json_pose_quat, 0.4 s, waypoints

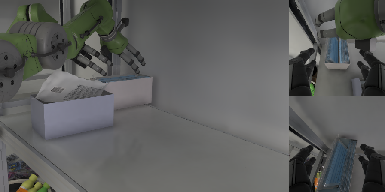R 778 236 162, 69 33 -65, 26 -94 -21, 122, tips 18 -69 146, 18 69 146, -18 69 146, -18 -69 146. L 663 245 155, 81 -3 -59, -6 -100 -3, 116, tips 18 66 146, 18 -66 146, -18 -66 146, -18 66 146. Camera 79 -654 335, 65 72 -26, 75 -66 4
{"right": {"position": [0.778, 0.236, 0.162], "rotation": [0.152, -0.904, -0.078, -0.393], "gripper": 0.122, "thumb": [0.018, -0.069, 0.146], "index": [0.018, 0.069, 0.146], "middle": [-0.018, 0.069, 0.146], "ring": [-0.018, -0.069, 0.146]}, "left": {"position": [0.663, 0.245, 0.155], "rotation": [0.002, 0.890, -0.033, 0.455], "gripper": 0.116, "thumb": [0.018, 0.066, 0.146], "index": [0.018, -0.066, 0.146], "middle": [-0.018, -0.066, 0.146], "ring": [-0.018, 0.066, 0.146]}}

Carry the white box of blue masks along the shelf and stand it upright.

{"right": {"position": [0.779, 0.236, 0.158]}, "left": {"position": [0.664, 0.245, 0.152]}}
